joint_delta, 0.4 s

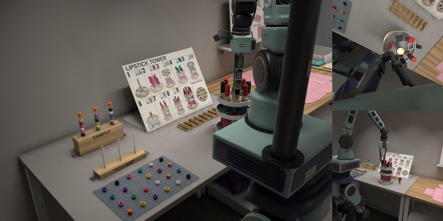R joints 34 9 -3 129 1 42 -83, 310 -209 983, 0 0 -100, 71 -71 0, 17. Torso joints 372. Base. Camera -368 711 1408, 69 -58 -43, -65 -76 -3

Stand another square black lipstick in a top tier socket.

R501512500505502483498483
